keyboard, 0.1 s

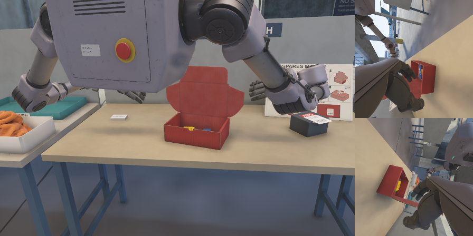R 333 318 1032, -48 47 74, -85 -3 -53, 52, tips 15 13 125, 24 80 125, 5 80 125, -14 80 122, -35 81 109. L -202 336 1118, 54 72 43, -65 4 76, 53, tips 15 -13 124, 24 -81 126, 5 -82 125, -14 -81 122, -35 -81 109. Base. Camera 520, -1 37 93, 100 4 0

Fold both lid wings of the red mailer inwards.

L> d6 r2 w13 i1 e3 l2 x4 thumb 0 -4 0 index 0 2 0 middle 0 1 0
